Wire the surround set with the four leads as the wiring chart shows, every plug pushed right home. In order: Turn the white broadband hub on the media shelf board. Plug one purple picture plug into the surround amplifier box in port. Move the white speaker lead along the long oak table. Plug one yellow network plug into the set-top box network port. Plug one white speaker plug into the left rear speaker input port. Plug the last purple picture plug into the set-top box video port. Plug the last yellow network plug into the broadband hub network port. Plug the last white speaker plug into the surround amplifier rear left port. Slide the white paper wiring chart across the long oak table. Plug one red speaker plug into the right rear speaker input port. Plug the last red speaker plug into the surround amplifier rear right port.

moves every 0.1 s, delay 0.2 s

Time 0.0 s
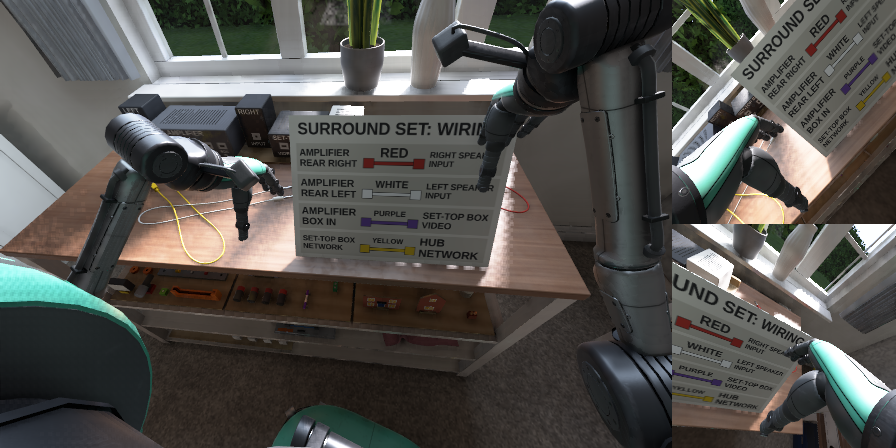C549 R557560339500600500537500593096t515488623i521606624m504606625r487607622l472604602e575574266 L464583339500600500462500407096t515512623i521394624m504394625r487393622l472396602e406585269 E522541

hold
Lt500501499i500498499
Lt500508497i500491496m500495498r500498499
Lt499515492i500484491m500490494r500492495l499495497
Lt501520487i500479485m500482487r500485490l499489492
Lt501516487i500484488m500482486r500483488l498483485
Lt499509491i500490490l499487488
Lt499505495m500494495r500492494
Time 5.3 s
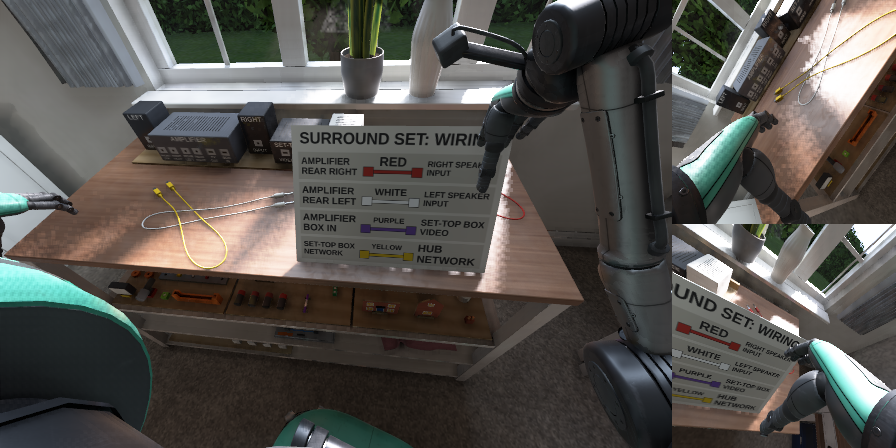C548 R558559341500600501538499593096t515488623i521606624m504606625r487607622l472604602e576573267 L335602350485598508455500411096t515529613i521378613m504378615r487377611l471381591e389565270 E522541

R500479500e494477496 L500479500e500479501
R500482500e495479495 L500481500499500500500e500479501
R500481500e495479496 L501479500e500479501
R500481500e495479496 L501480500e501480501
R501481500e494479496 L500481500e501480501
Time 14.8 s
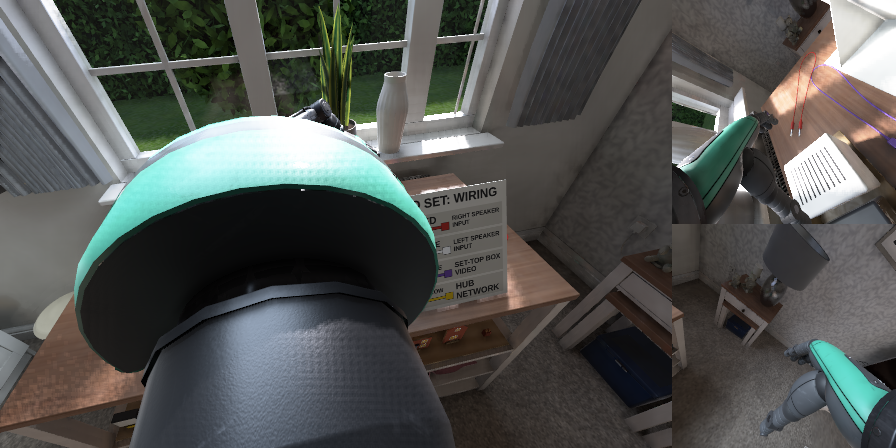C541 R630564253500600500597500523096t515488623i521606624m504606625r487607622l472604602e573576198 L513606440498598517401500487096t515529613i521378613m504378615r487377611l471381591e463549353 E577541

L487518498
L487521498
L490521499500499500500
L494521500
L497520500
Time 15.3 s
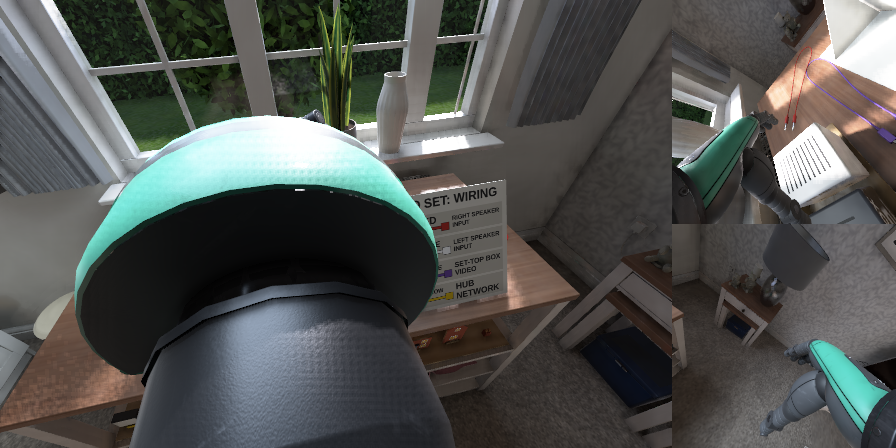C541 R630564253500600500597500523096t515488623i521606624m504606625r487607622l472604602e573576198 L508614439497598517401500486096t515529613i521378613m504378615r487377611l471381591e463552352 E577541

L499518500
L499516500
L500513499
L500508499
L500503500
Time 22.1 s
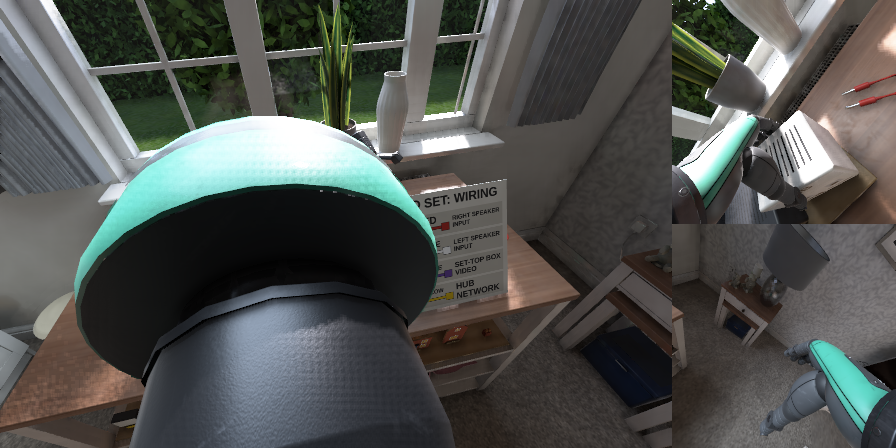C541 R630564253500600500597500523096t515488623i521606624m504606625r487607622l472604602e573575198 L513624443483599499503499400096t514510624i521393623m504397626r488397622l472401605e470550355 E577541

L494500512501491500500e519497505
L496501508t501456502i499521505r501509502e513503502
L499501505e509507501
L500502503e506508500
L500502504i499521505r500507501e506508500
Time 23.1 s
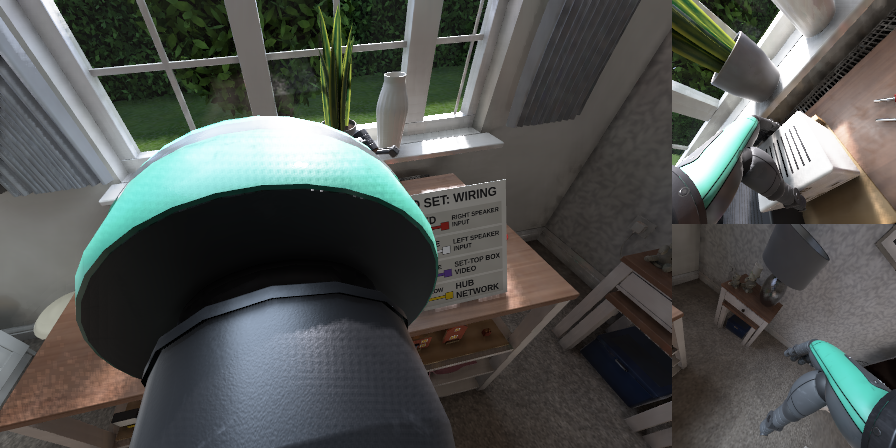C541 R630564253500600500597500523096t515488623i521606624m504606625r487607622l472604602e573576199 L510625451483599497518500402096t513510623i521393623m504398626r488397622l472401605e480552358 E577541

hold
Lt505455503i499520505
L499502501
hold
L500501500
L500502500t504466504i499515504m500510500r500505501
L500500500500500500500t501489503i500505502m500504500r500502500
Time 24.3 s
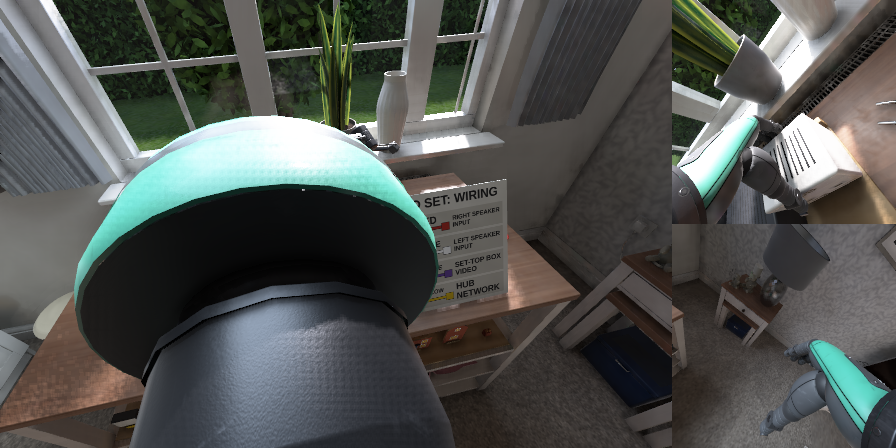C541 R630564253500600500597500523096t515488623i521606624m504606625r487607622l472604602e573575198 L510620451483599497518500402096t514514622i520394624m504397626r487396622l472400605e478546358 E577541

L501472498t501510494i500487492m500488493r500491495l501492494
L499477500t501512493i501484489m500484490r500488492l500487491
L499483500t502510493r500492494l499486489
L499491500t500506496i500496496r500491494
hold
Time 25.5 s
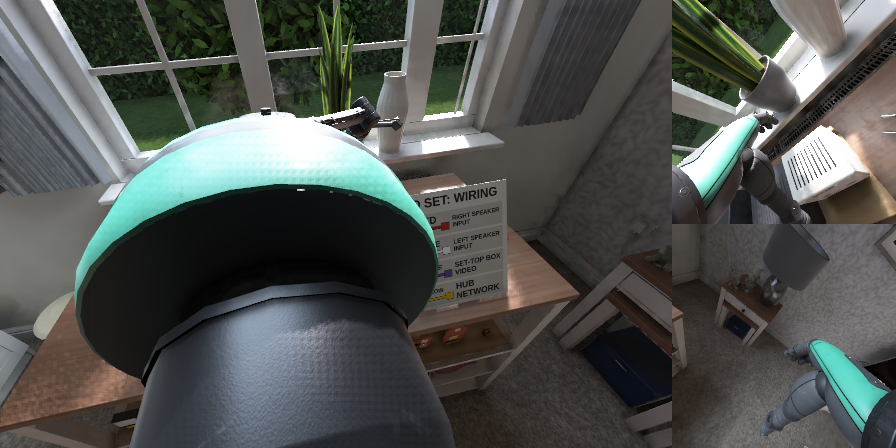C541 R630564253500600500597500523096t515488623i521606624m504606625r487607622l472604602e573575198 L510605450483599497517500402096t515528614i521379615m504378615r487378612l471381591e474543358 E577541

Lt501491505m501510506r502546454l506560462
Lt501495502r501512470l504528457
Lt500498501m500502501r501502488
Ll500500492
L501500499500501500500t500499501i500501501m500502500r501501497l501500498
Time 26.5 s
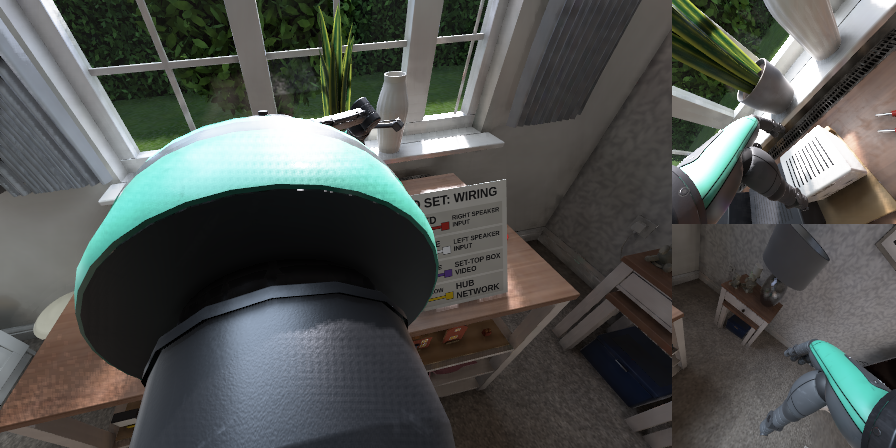C541 R630564253500600500597500523096t515488623i521606624m504606625r487607622l472604602e573575198 L511606450483599498512500401096t516510623i524396625m506396625r490460566l479461560e473545357 E577541

L512503491501518500500t500492502i500504501m500503500r500500499
L512503491501518500500t500499500i500499500m501500500r500499500
L512503491501519500500t500497500i500504500m500504500r500499500
L511504491501519500500t500499499i500503500r500500501
L511503491501519500500t500495500i500506500m500508500e491503495
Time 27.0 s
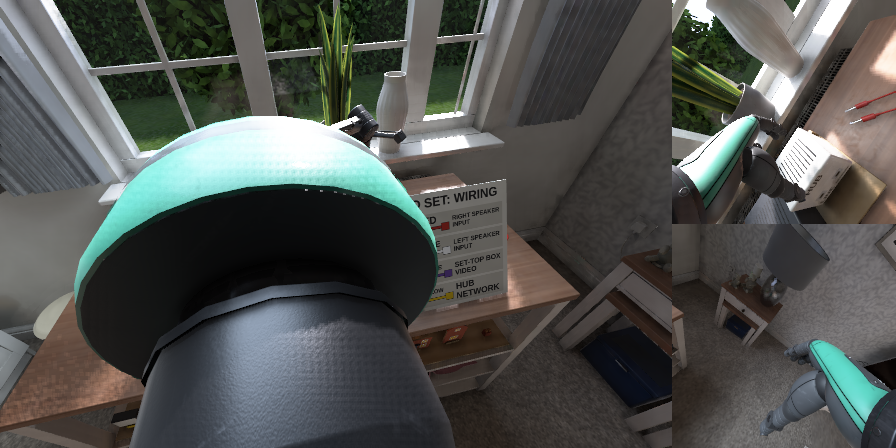C541 R630564253500600500597500523096t515488623i521606624m504606625r487607622l472604602e573575199 L517607445483598505481502402086t515502625i524402626m506401625r490460566l479461559e466551354 E577541

L511503491501518500500t500497500i500508500m500505500
L511503491501518500500t500494500i500510500m500507500
L512504491501519500500t500491500i500503500r500500499
L512503491500519500500t500490500i500503500m500508500
L511504491500518500500t500492500i500503500m500505500
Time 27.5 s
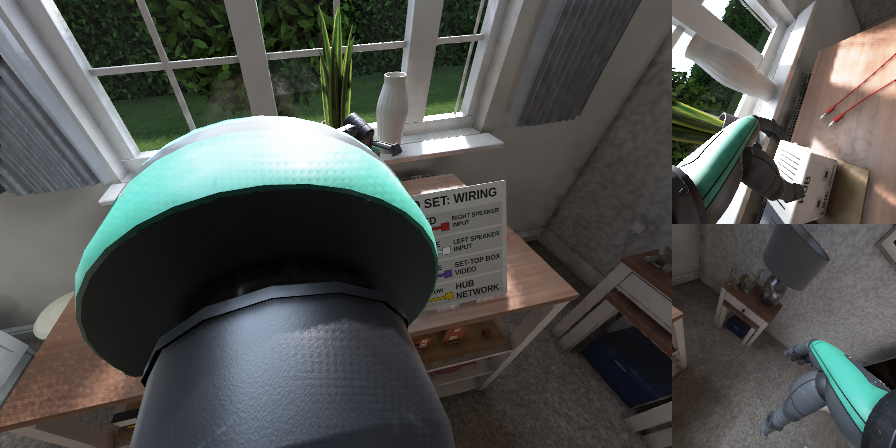C541 R630564253500600500597500523096t515488623i521606624m504606625r487607622l472604602e573576198 L524610441486598514446504416068t515496625i524414626m506411625r490460567l479461559e461554351 E577541

L511503491501518500500t500496500i500506500m500507500
L511503491501518500500i500509500m500505500
L511503491501519500500t500494500i500506500m500505500
L511504492501519500500t500492500i500506500m500505500
L511504492501518500500t500494500i500507500m500505500
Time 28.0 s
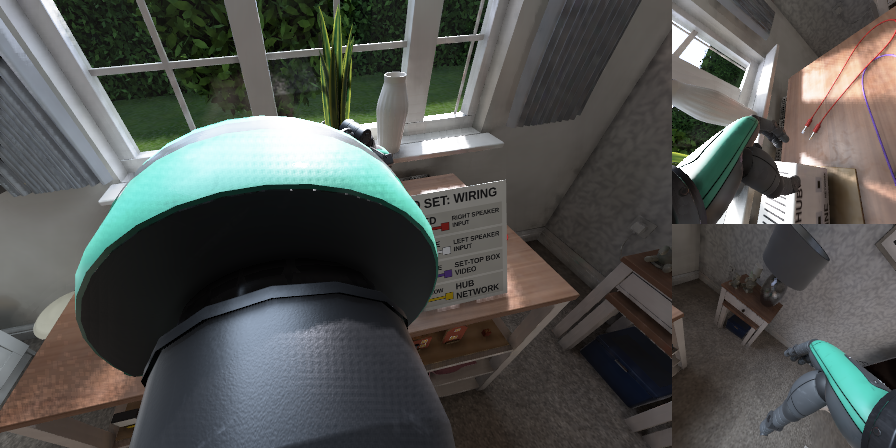C541 R630564253500600500597500523096t515488623i521606624m504606625r487607622l472604602e573576198 L530611436490598519423504437052t515487625i524420626m506420625r490460566l479461559e460556350 E577541

L511503491500518500500t500496500i500507500m500505500
L511503491500519500500t500495500i500507500m500505500
L510503491501519500500t500495500m500505500e506500503
L508502492501518500500t500495500i500504500m500505500
L502500492501518500500t500496500m500505500
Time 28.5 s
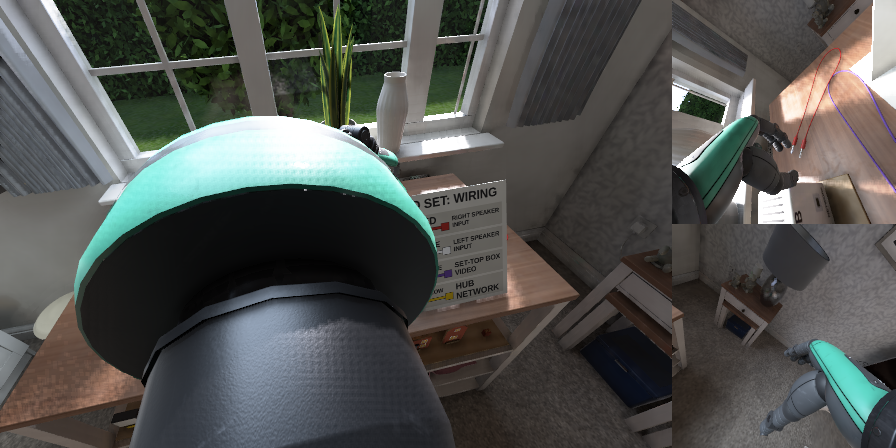C541 R630564253500600500597500523096t515488623i521606624m504606625r487607622l472604602e573576198 L537614431498597522405505470032t515477625i524432626m506428625r490460566l479461559e463557351 E577541

L497497492501519500500t500491498i499505499m500504499r500500499l500500499
L492496491501519501500t500498500i500500499m500502500r500500501l500500501
L489494491500518501500r500500501l500500501
L488494491500518501500t500503500
L488494492500519500500t500501500
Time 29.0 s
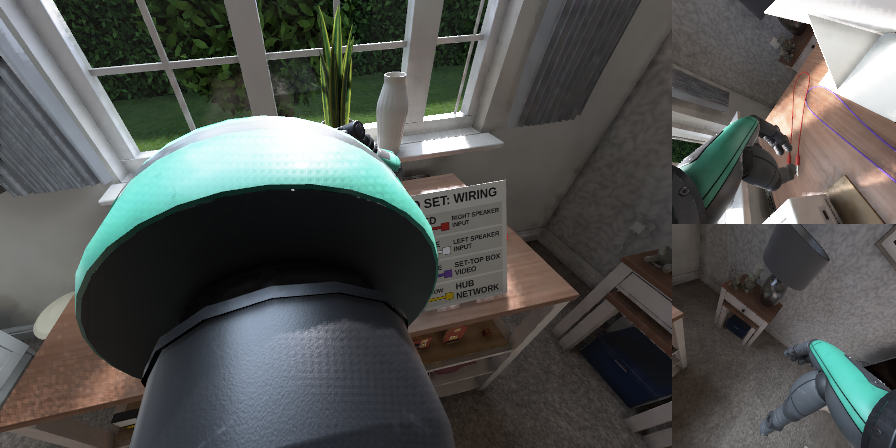C541 R630564253500600500597500523096t515488623i521606624m504606625r487607622l472604602e573576198 L537613427506597524400505504020t515470624i523436625m506434625r490460566l479461559e464559350 E577541

L489494492501519500500
L489493492501518501500
L489494491500518501500
L490493491500519501500
L491492490501519501500
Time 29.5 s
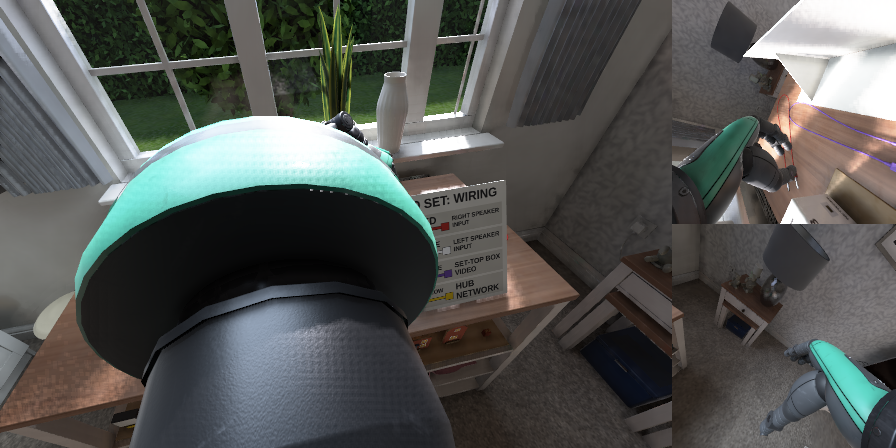C541 R630564253500600500597500523096t515488623i521606624m504606625r487607622l472604602e573576198 L531610423513597523406505535022t515472625i524435625m506434625r490460567l479461560e465558351 E577541

L493491490501518501500e502490505
L493492490500518501500
L493492490500519501500
L493491490500519500500
L493491490500518500500
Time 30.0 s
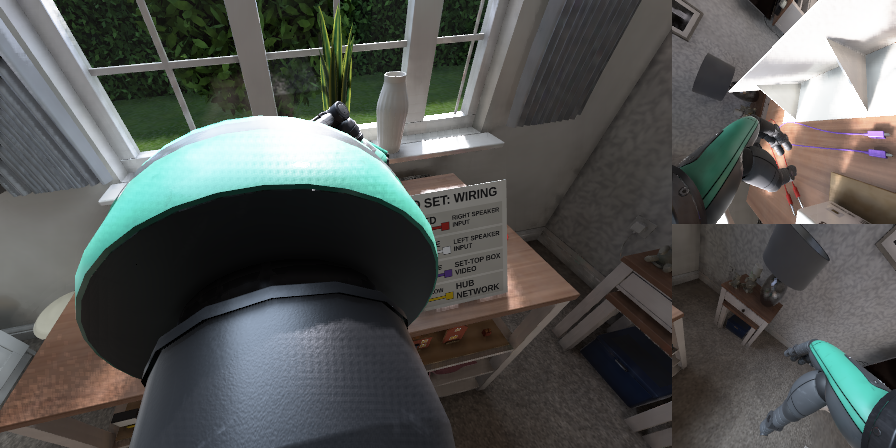C541 R630564253500600500597500523096t515488623i521606624m504606625r487607622l472604602e573575199 L526605417520596518426503567022t515472625i524434625m506434625r490460567l479461560e467554353 E577541

L493492489501518501500
L494492489501518501500
L493491489501519501500
L493491490500519501500
L494492490500518501500
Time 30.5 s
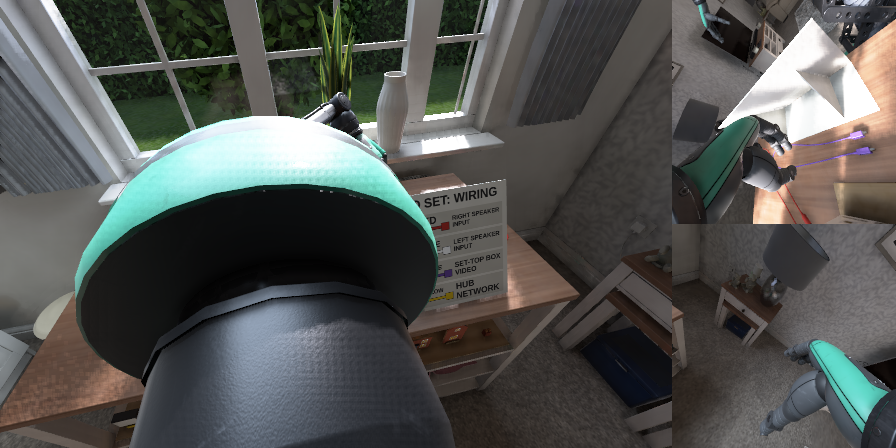C541 R630564253500600500597500523096t515488623i521606624m504606625r487607622l472604602e573575198 L523601412525596513449501586022t515472625i524434625m506434625r490460567l479461560e469551355 E577541

L495493491500516500500
L496495493500512500500
L497497496500507501500
L498498498500503501500
hold
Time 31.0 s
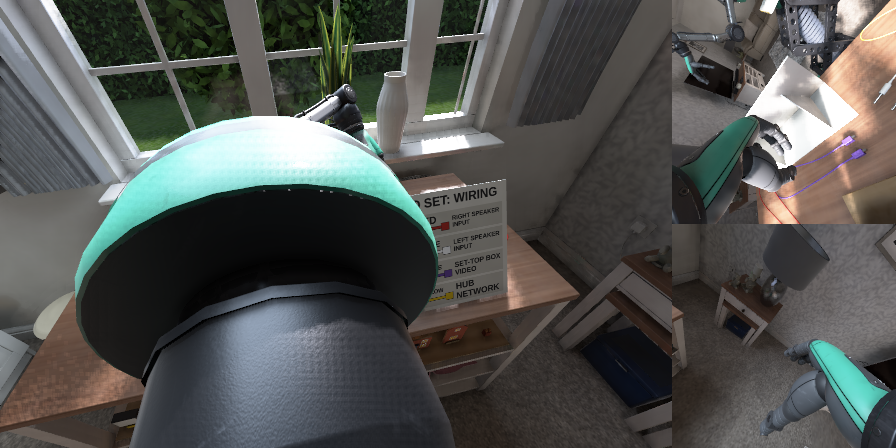C541 R630564253500600500597500523096t515488623i521606624m504606625r487607622l472604602e573575199 L520597407527596506479500598022t515472625i524434625m506434625r490460567l479461560e470549356 E577541

hold
hold
R500503500 L500503500e501505500
R500510500e499511503 L500509500e504520498
R501519500e499521505 L500518500e507535497
R501525500e499527505 L501524500e509540497
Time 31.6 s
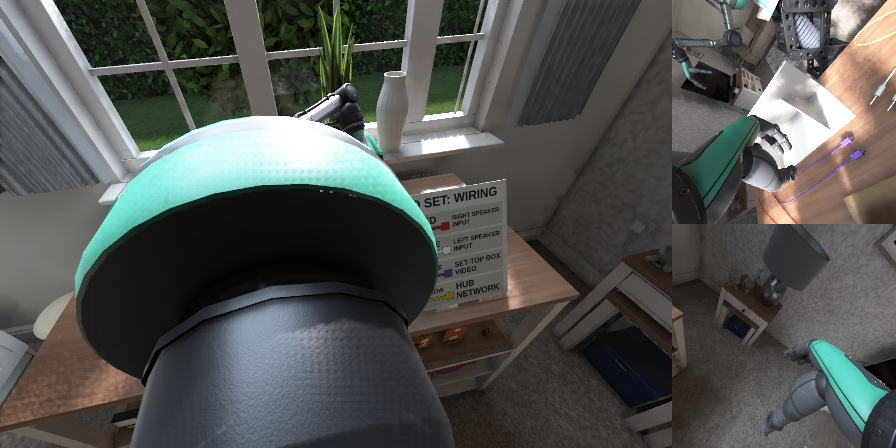C541 R630564253500600500597500523096t515488623i521606624m504606625r487607622l472604602e573576199 L520597407527596505480500598022t515472625i524434625m506434625r490460567l479461560e470549356 E577541

R501529500500500501500e499530504 L501529500e506534498
R500524500e501527504 L501524500e503526499
R500522500e502525504 L500521500500500501500e501522500
R500519500e503524504 L499519499e501521500
R500519500e503524505 L500519500e500520500
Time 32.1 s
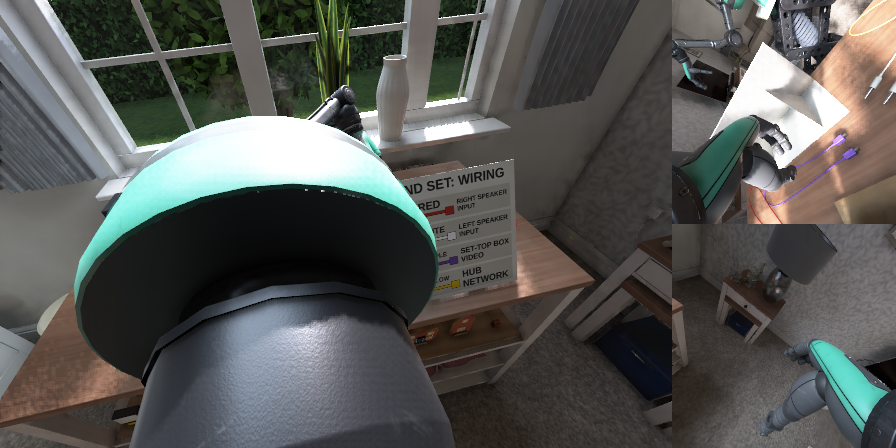C542 R627566252499600500597501523096t515488623i521606624m504606625r487607622l472604602e569580200 L516599406527596505480500598022t515472625i524434625m506434625r490460567l479461560e470556354 E577541

R499519500e501525507 L500521500e500521500
R499519500e492528520 L500520500e500521500
R499514500e488526529 L500515500500500499500e499520500
R499508500500500499500e492519525 L499509500e499517500
R499501500e497508513
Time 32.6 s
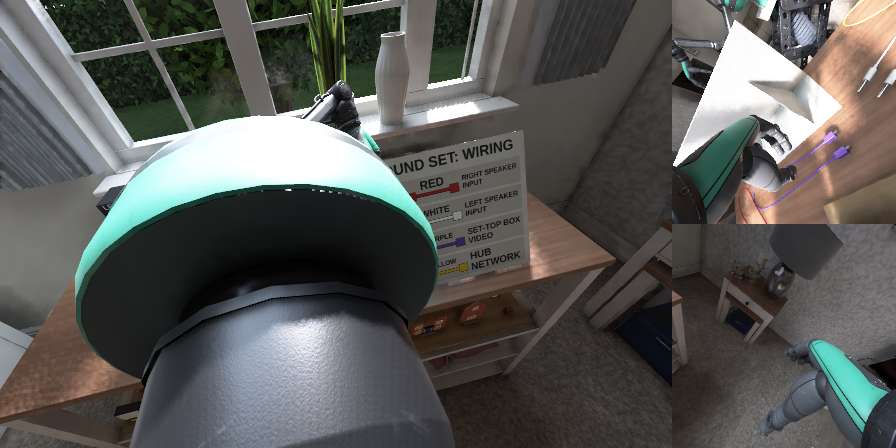C542 R622565251499600500597501523096t515488623i521606624m504606625r487607622l472604602e564580204 L512598405526596505480500598022t515472625i524434625m506434625r490460567l479461560e465555353 E577541

L500499499
hold
hold
hold
L499505500
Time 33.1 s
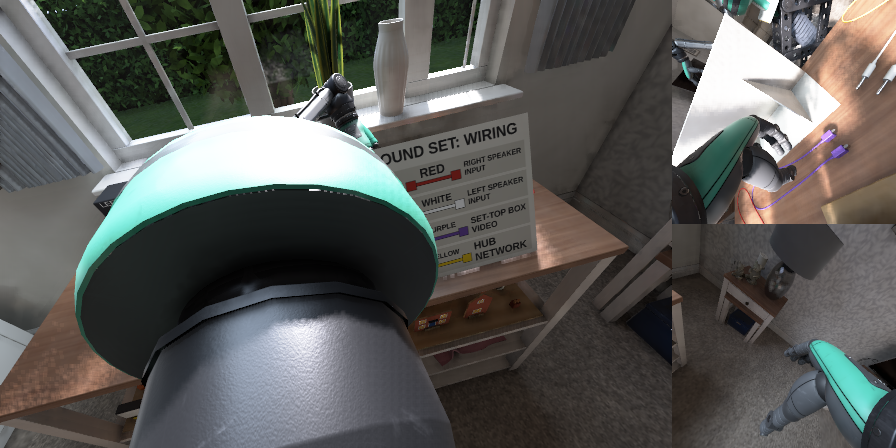C542 R620562251500600500597500523096t515488623i521606624m504606625r487607622l472604602e560580210 L509595404527596505480500598022t515472625i524434625m506434625r490460567l479461560e463554352 E577541

L498511500e497498499
L495519500e494495499
L493525500501501500500e494494500
L492528500e496499499
L493527500e499502499
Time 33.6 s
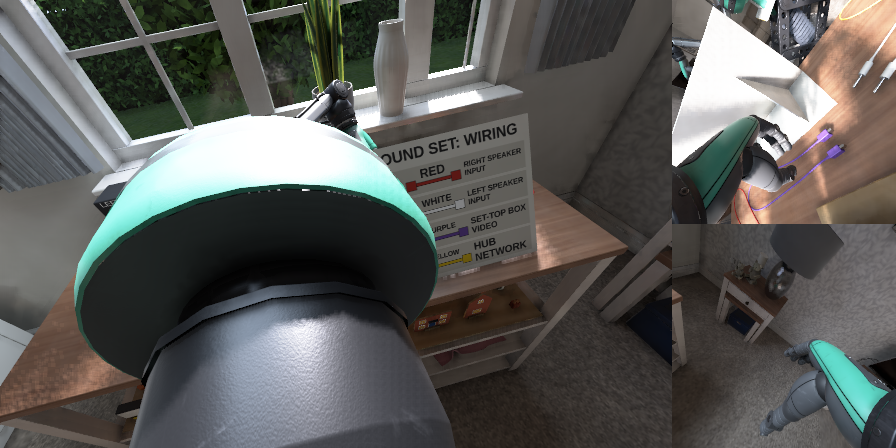C542 R620562251500600500597500523096t515488623i521606624m504606625r487607622l472604602e560580210 L508600404527596505480500598022t515472625i524434625m506434625r490460567l479461560e462553352 E577541

L494522500
L496514500
hold
L499502499
hold
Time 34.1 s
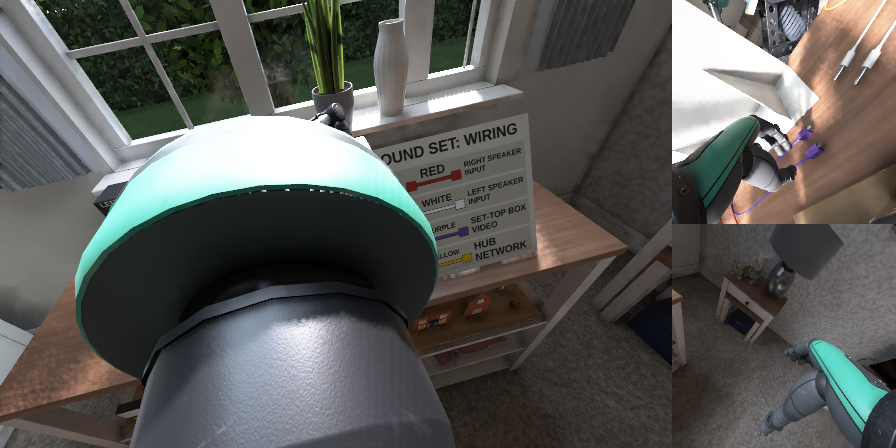C542 R620562251500600500597500523096t515488623i521606624m504606625r487607622l472604602e560580210 L505612404527596506480500598022t515472625i524434625m506434625r490460567l479461560e461554352 E577541

hold
L496503500499500500500
L492506500497500499500
L488510499496500499500
L485513499496501499500
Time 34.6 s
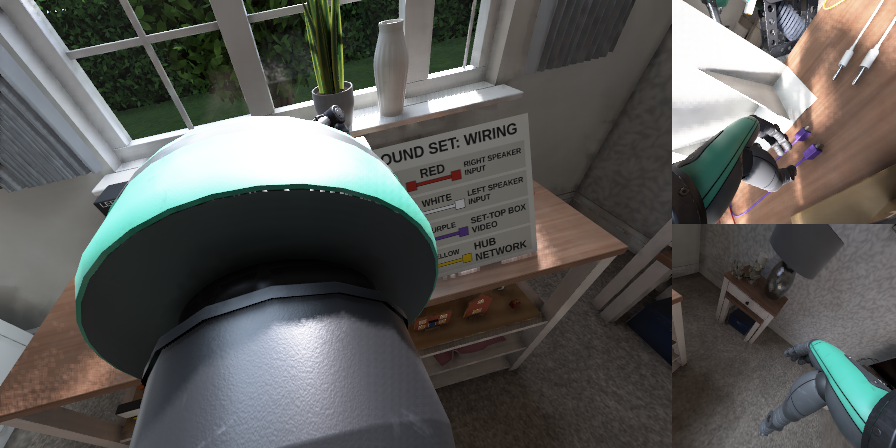C542 R620562251500600500597500523096t515488623i521606624m504606625r487607622l472604602e560580210 L504614404527596505480501598022t515472625i524434625m506434625r490460567l479461560e462554352 E577541

L488514500497501499500
L493513500498500500500
L497512500
L499510500
L500508500
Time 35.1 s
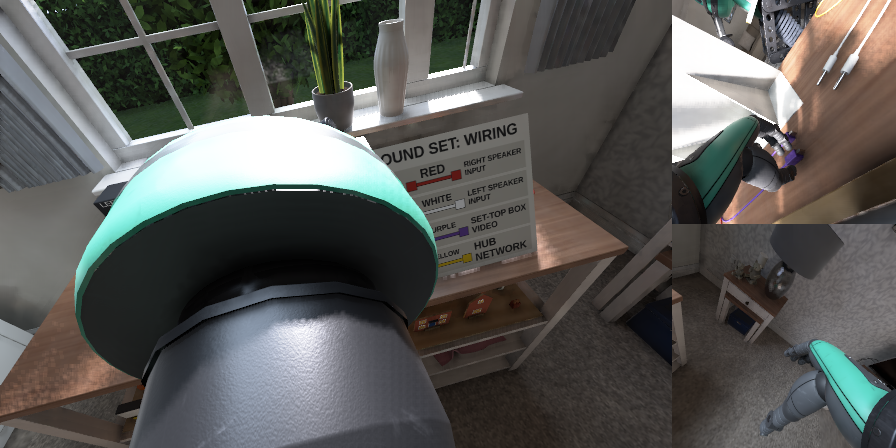C542 R620562251500600500597500523096t515488623i521606624m504606625r487607622l472604602e560580210 L499620404529596499481507598022t515472625i524434625m506434625r490460567l479461560e466555353 E577541

L500506500
hold
hold
L500503499
hold
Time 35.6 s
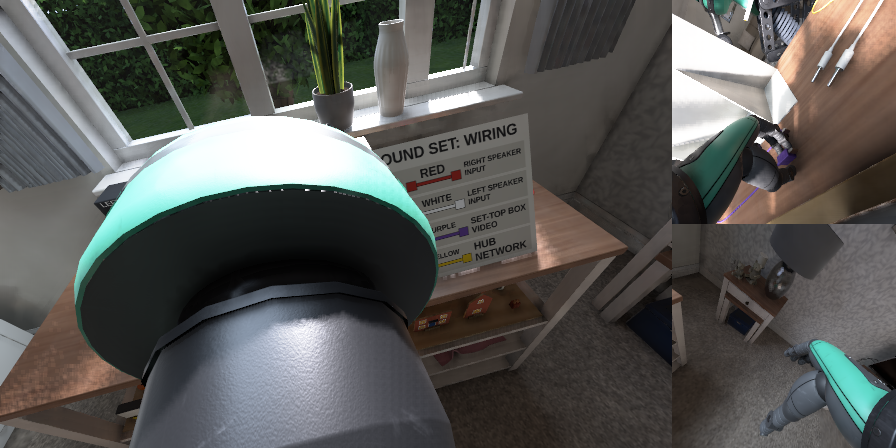C542 R620562251500600500597500523096t515488623i521606624m504606625r487607622l472604602e560580210 L499623404528596499481507598022t515471624i524434625m506435625r490460567l479461560e467556353 E577541

Li500500501
Lt501498500i500501501m500503500
L501503498t501496499m500502499r500500499
L501502497t501489497i500503499m500505498r500500497l500499498
L501502498t502483495i499506498m500507497l501500497
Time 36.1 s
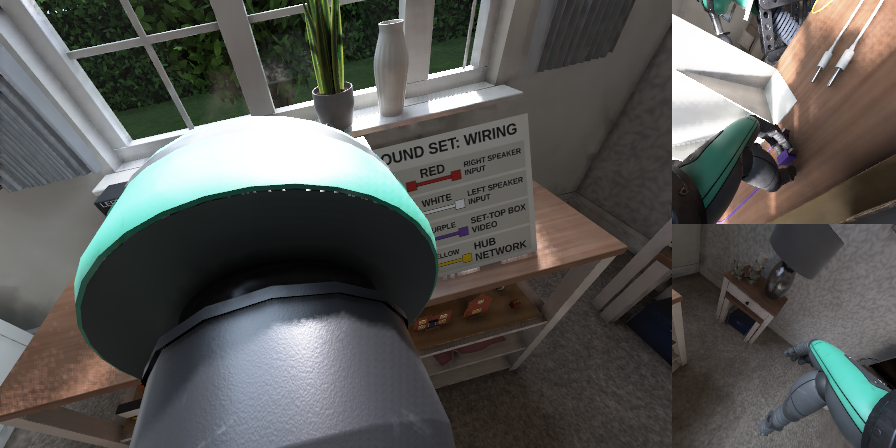C542 R620562251500600500597500523096t515488623i521606624m504606625r487607622l472604602e560580210 L499623404528596499481507598021t515472625i524435625m506435625r490460567l479461560e467556353 E577541

Lt501485496i499506498m500507498r500500497l501500497
Lt501489496r500500497l501499497
Lt501489496i499506498m500507497r500500497l501500497
Li499507498r500500497l500500498
Lr500500497l500500498
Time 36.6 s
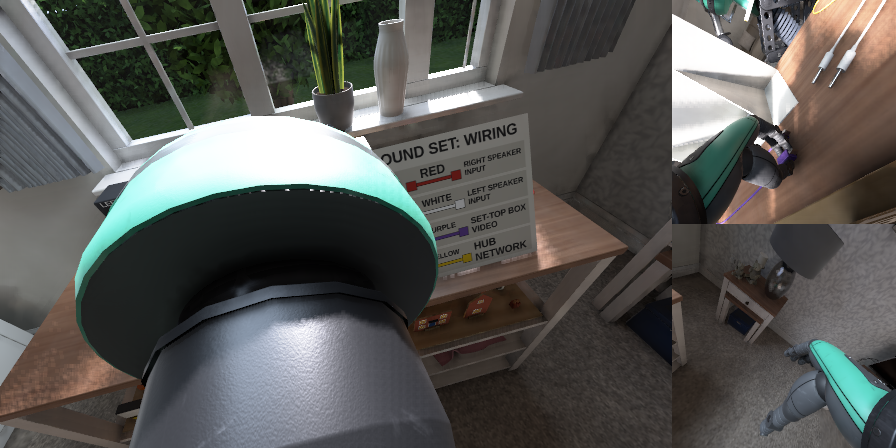C542 R620562251500600500597500523096t515488623i521606624m504606625r487607622l472604602e560580210 L499623403528596499481507598009t516463623i523438625m506439624r490460562l479461556e466556352 E577541

Lm499506498l500500498
Li499506498r500499498l500499498
L501500500
L501494500
L501486500t500491497i500505499m500505498r499499498l500499499
L500475500t500493498i500504499m500504498
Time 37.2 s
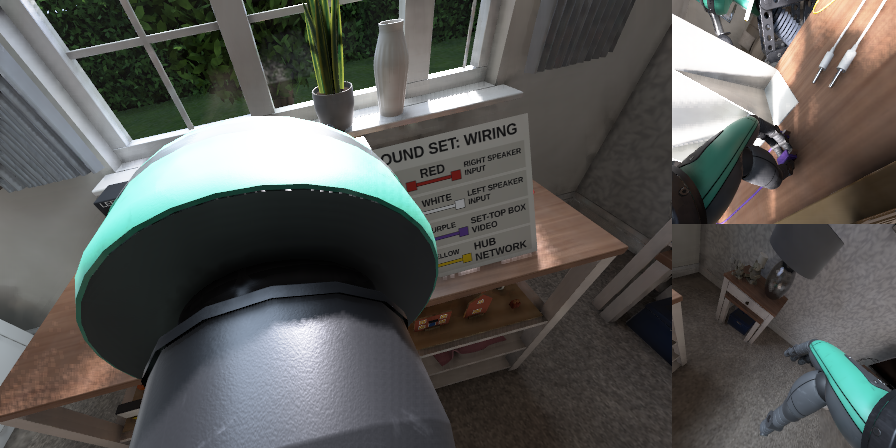C542 R620562251500600500597500523096t515488623i521606624m504606625r487607622l472604602e560580210 L499623403528596499481507598009t516463623i523439624m506439624r491459558l479460552e465556352 E577541

L500468499r500499499l500499499
L500471499r500498499
L500480500t500491497m500505498e495493500
L500490500t500492498i499503499m500504499e498495502
hold
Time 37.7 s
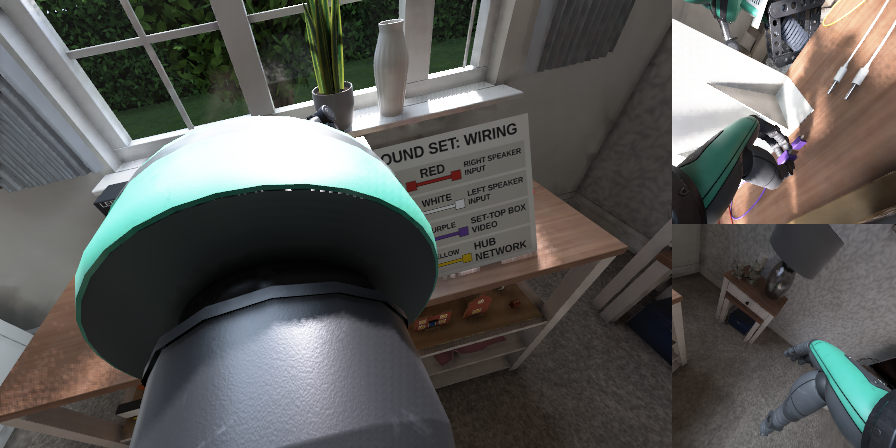C542 R620562251500600500597500523096t515488623i521606624m504606625r487607622l472604602e560580210 L499609403528596499481506598010t516464623i523439625m506439624r490457556l478458551e460553351 E577541

Li500504499
Lm500505498
hold
L497500498500497500500
L494502497500494500500
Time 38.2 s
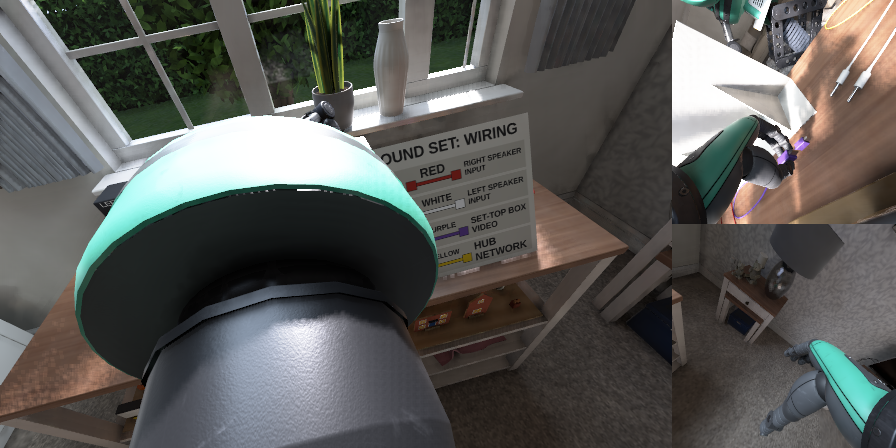C542 R620562251500600500597500523096t515488623i521606624m504606625r487607622l472604602e560580210 L499608403528596499481507598010t516464623i524439625m507439625r490457556l478458551e460552351 E577541

L489504494500489500500
L486504492500485499500
L482505490500483499500
L481505490500482500500
L481505490500482500500
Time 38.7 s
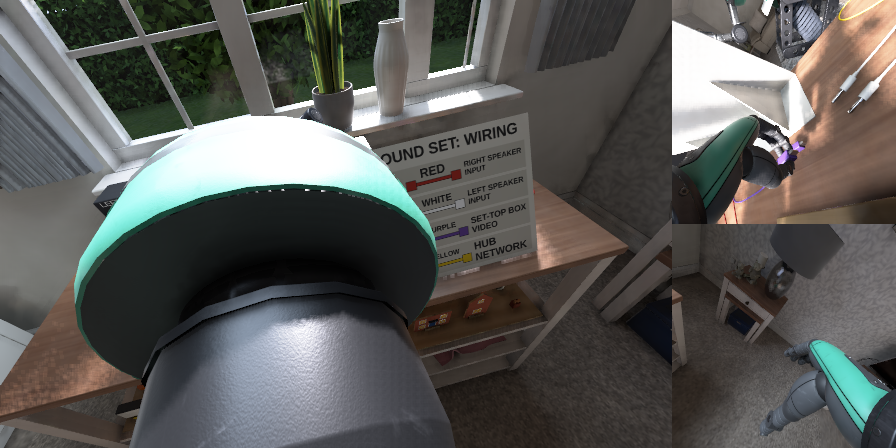C542 R620562251500600500597500523096t515488623i521606624m504606625r487607622l472604602e560580210 L494610400528596504464507593010t516464623i524439625m507439625r490457556l478458551e453557346 E577541

L481504491500482500500e476508475
L481502493500482500500
L480500494500481499500
L479498496500481499500
L478497497500482500500
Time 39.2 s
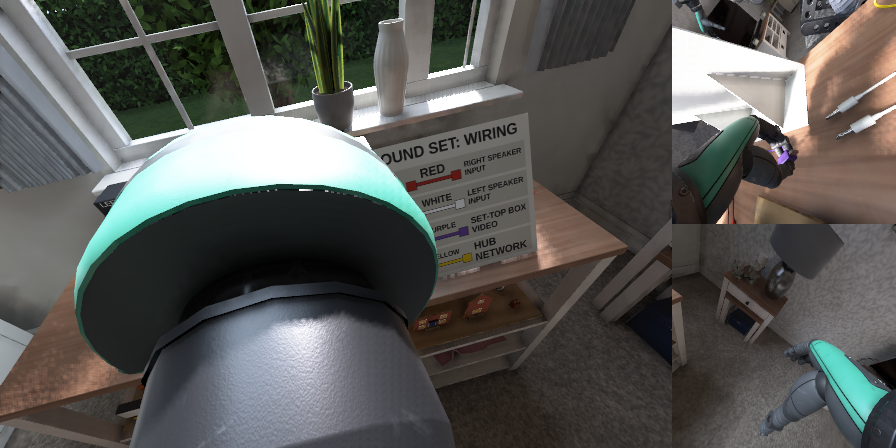C542 R620562251500600500597500523096t515488623i521606624m504606625r487607622l472604602e560580210 L483612396525596514432507573010t516464623i524439625m507439625r490457556l478458551e438564330 E577541

L479497497500482500500
L479498496500481500500
L479498496500481500500
L479498497500482500500t500491497m499506498
L479498497500482500500
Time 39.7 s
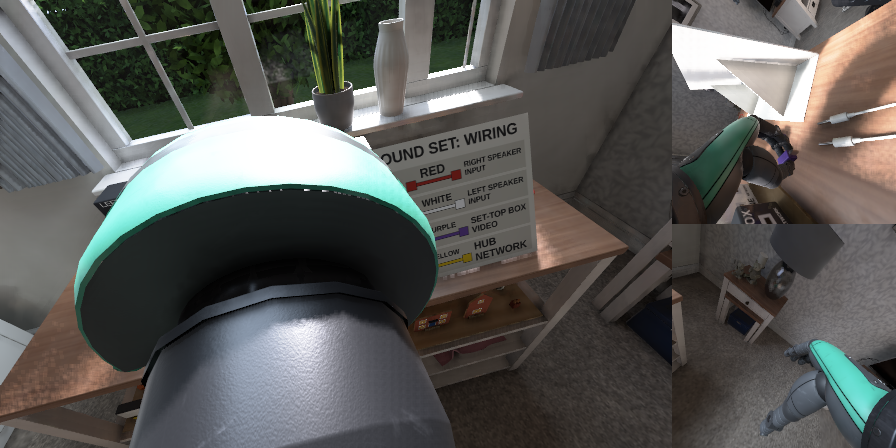C542 R620562251500600500597500523096t515488623i521606624m504606625r487607622l472604602e560580210 L473611395519596521413507549010t516464624i524439625m507439625r490457556l478458551e432566320 E577541

L479497497500482500500
L479497497501481500500
L480498497501481500500
L480498497500482500500e493499479
L479497497500482499500
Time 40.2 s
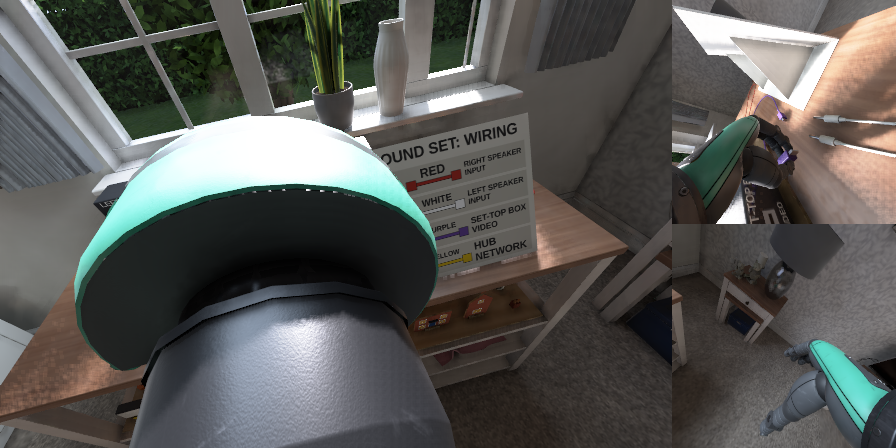C542 R620562251500600500597500523096t515488623i521606624m504606625r487607622l472604602e560580210 L461610393511596526402506517010t515464623i524439625m506440625r490457556l478458551e428569308 E577541

L479497497501482500500
L479498497501481500500
L480498497500481500500
L481499496500482500500
L482501493501482500500
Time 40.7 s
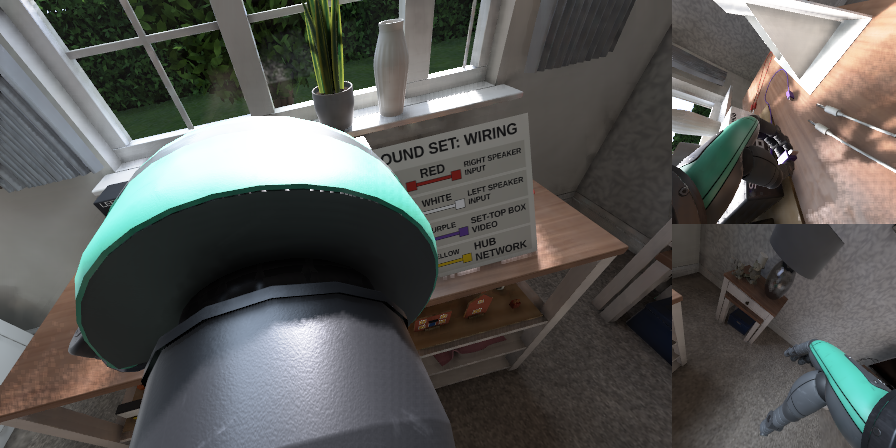C542 R620562251500600500597500523096t515488623i521606624m504606625r487607622l472604602e560580210 L450609392502596529402507483010t515464623i524439625m506439625r490457556l478458551e426569296 E577541

L483504491501482500500
L484506489500482500500
L485506489500483500500
L491504493501489500500
L497501498
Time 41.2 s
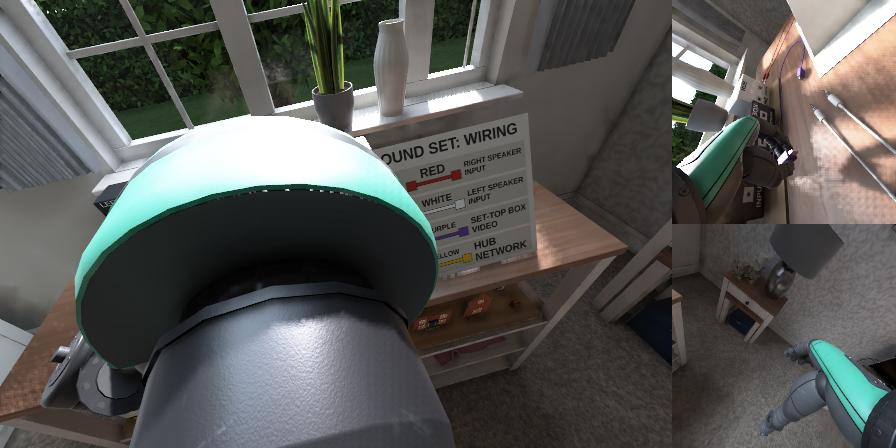C542 R620562251500600500597500523096t515488623i521606624m504606625r487607622l472604602e560580210 L441611388492596527413507451010t515464623i524439625m506439625r490457556l478458551e426571285 E577541

Lt502491497
hold
L499500499499499500500
L494502495499493500500
L488505491500486500500
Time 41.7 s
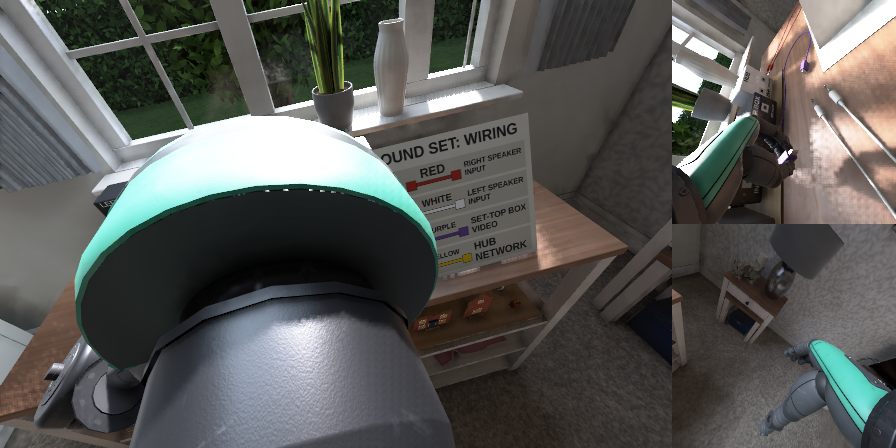C542 R620562251500600500597500523096t515488623i521606624m504606625r487607622l472604602e560580210 L439612387491596527417507445010t516464623i524439625m506440625r490457556l478458551e427572280 E577541

L485507489501483500500
L485507489501483500500
L488509491500486500500
L491511493500489500500
L495513496500494500500
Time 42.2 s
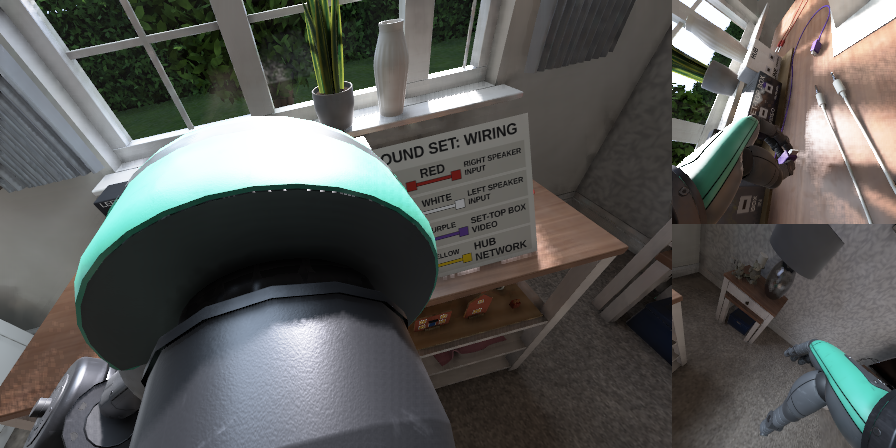C542 R620562251500600500597500523096t515488623i521606624m504606625r487607622l472604602e560580210 L432615382484596524433507426010t516464623i524439625m506440625r490457556l478458551e429573273 E577541

L498514498
L500513500e500500500
L500510500e497496500
L500506500e496494500
L500503500t500493498i499502500m500505498e496494500
